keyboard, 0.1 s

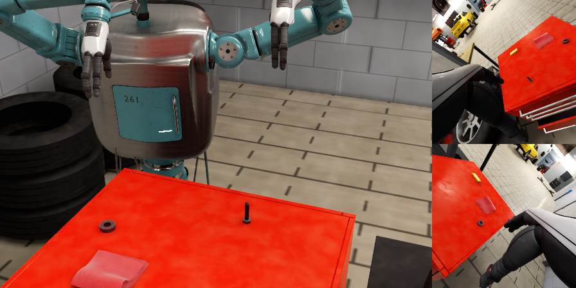R -269 443 1125, 0 100 0, -11 0 -99, 96, tips 15 -12 123, 21 106 124, 4 106 125. L 139 390 1151, 0 100 0, 11 0 99, 96, tips 15 12 123, 21 -106 124, 4 -106 125. Camera 1544, 0 48 88, 100 1 0

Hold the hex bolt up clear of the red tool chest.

R> middle 0 -2 0
